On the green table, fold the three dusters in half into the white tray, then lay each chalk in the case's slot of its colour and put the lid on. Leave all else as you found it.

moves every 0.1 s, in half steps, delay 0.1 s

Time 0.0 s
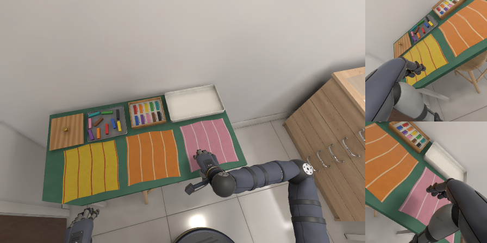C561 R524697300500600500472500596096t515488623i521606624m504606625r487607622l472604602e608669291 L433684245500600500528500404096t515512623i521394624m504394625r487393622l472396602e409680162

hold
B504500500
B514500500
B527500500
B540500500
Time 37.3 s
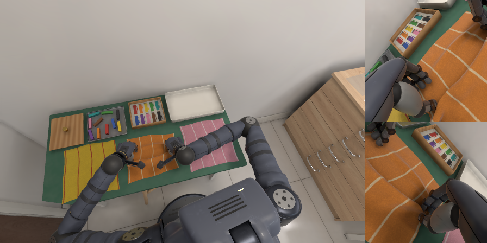C561 R492727329500600500454500589001t515538624i521555625m504553625r487549622l472551610e577683343 L446724323500600500489500401033t515478625i521429627m504431627r487434622l472433610e400702236

L509488476t500498499i500501499m500499499r500496500l500496500
L509494476t500505500i500494500m500493500r500492500l500492499
L508498480
Lt500504500i500496500
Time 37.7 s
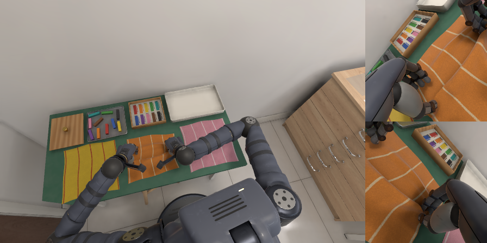C561 R492727329500600500454500589001t515538624i521555625m504553625r487549622l472551610e577683343 L448721319500600499489499401039t515480625i521426626m504427625r487426622l472424609e399700235

L501500497
hold
hold
L502510499t500503500i500497500m500497500r500497500l501497500
L504518501
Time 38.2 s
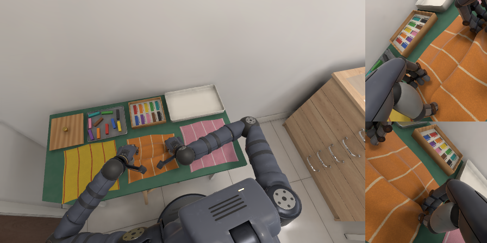C561 R492727329500600500454500589001t515538624i521555625m504553625r487549622l472551610e577683343 L448721318500600499489499401044t515483624i521424626m504424625r487423622l472422609e399699234

L503520501
L500520500l500499500
L500518500
L500516500
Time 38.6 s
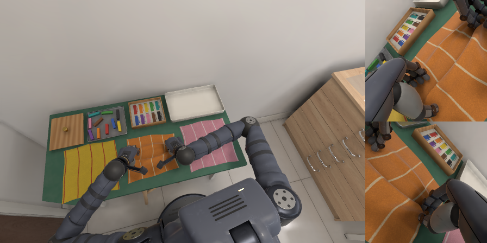C561 R492727329500600500454500589001t515538624i521555625m504553625r487549622l472551610e577683343 L449726318500600499489499401049t515485624i521421626m504421626r487421622l473419609e399701232

L501512502
L500512500t501499500i500501500r500503500l500503500
L501512497t501494500i500503500m500501500r500506500l500506500
L501512496t501487498i500506499m500503499
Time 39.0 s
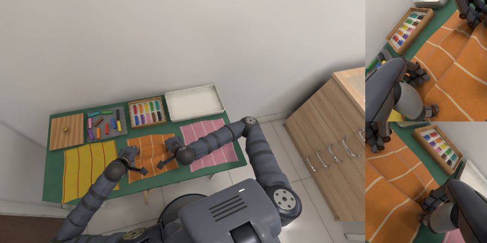C561 R492727329500600500454500589001t515538624i521555625m504554625r487549622l472551610e577683343 L449727318500600500489500401048t515485624i521422625m504422625r487422622l473420609e400701232

L500512494t502477495i500512498m500506499
L499512492t503466491i499518497m500509498r500502500l500502500
L499512492t503473492i499519497m500508499r500503500l500503500
L499510490i499519496m500508499r500506500l500506500
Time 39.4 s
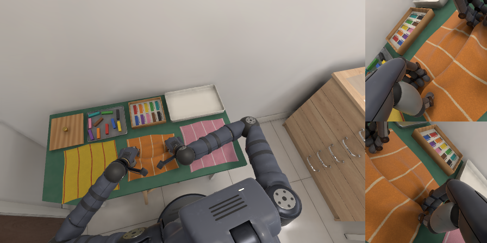C561 R492727329500600500454500589001t515538624i521555625m504553625r487549622l472551610e577683343 L449727317500600501489501401016t517458619i521427625m504429624r487427622l473425609e399701231

L499510490t500499501i500515497r500507500l500507500
L497510491t499506504i500509499r500506500l500506500
L497508491t498511505i500504500m500500501r500502500l500502500
L499508490t498515505i500500501m500499502r500499500l500499500
